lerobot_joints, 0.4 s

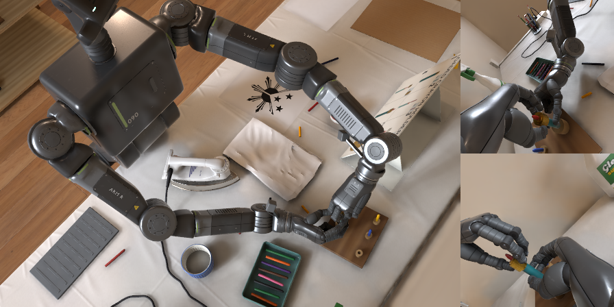R joints 46 -3 -81 44 96 33 48, 603 156 80, 41 91 0, 91 -41 0, 11, tips 15 33 124, 24 58 125, 6 59 125, -10 42 56, -22 42 51. L joints 78 21 -78 36 114 -78 -90, 603 160 128, 5 -1 -100, 13 99 0, 26, tips 14 -26 125, 24 -68 125, 6 -67 126, -10 -42 57, -22 -41 52. Torso joints 303. Base. Camera 794 -282 1270, -41 29 -86, 75 65 -14
{"right_j1.pos": 46.4, "right_j2.pos": -3.1, "right_j3.pos": -80.8, "right_j4.pos": 44.1, "right_j5.pos": 95.8, "right_j6.pos": 33.2, "right_j7.pos": 47.9, "right_grip.pos": 11, "right_thumb_x.pos": 15.4, "right_thumb_y.pos": 32.8, "right_thumb_z.pos": 123.8, "right_index_x.pos": 23.8, "right_index_y.pos": 58.2, "right_index_z.pos": 124.9, "right_middle_x.pos": 6.0, "right_middle_y.pos": 58.6, "right_middle_z.pos": 124.8, "right_ring_x.pos": -10.4, "right_ring_y.pos": 42.3, "right_ring_z.pos": 55.7, "right_little_x.pos": -22.0, "right_little_y.pos": 42.0, "right_little_z.pos": 50.6, "left_j1.pos": 78.3, "left_j2.pos": 20.7, "left_j3.pos": -78.3, "left_j4.pos": 36.3, "left_j5.pos": 114.0, "left_j6.pos": -78.1, "left_j7.pos": -89.6, "left_grip.pos": 27, "left_thumb_x.pos": 14.5, "left_thumb_y.pos": -26.3, "left_thumb_z.pos": 124.6, "left_index_x.pos": 23.8, "left_index_y.pos": -67.6, "left_index_z.pos": 125.2, "left_middle_x.pos": 6.2, "left_middle_y.pos": -66.8, "left_middle_z.pos": 125.8, "left_ring_x.pos": -9.8, "left_ring_y.pos": -42.3, "left_ring_z.pos": 57.2, "left_little_x.pos": -22.1, "left_little_y.pos": -41.3, "left_little_z.pos": 51.6, "t1.pos": 303.1, "forward.pos": 0.0, "left.pos": 0.0, "turn_left.pos": 0.0}

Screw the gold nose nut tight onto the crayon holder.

{"right_j1.pos": 46.3, "right_j2.pos": -3.0, "right_j3.pos": -80.8, "right_j4.pos": 44.2, "right_j5.pos": 95.8, "right_j6.pos": 33.1, "right_j7.pos": 47.8, "right_grip.pos": 0, "right_thumb_x.pos": 17.4, "right_thumb_y.pos": 51.4, "right_thumb_z.pos": 117.2, "right_index_x.pos": 22.0, "right_index_y.pos": 48.9, "right_index_z.pos": 121.5, "right_middle_x.pos": 6.1, "right_middle_y.pos": 50.4, "right_middle_z.pos": 120.4, "right_ring_x.pos": -10.6, "right_ring_y.pos": 42.5, "right_ring_z.pos": 55.6, "right_little_x.pos": -21.4, "right_little_y.pos": 41.6, "right_little_z.pos": 50.8, "left_j1.pos": 77.8, "left_j2.pos": 24.1, "left_j3.pos": -79.1, "left_j4.pos": 42.7, "left_j5.pos": 113.7, "left_j6.pos": -73.1, "left_j7.pos": -82.1, "left_grip.pos": 33, "left_thumb_x.pos": 15.4, "left_thumb_y.pos": -23.1, "left_thumb_z.pos": 124.6, "left_index_x.pos": 23.8, "left_index_y.pos": -70.2, "left_index_z.pos": 125.2, "left_middle_x.pos": 6.2, "left_middle_y.pos": -70.5, "left_middle_z.pos": 125.1, "left_ring_x.pos": -9.8, "left_ring_y.pos": -40.9, "left_ring_z.pos": 63.9, "left_little_x.pos": -21.5, "left_little_y.pos": -40.3, "left_little_z.pos": 56.7, "t1.pos": 303.0, "forward.pos": 0.2, "left.pos": -0.2, "turn_left.pos": 0.0}
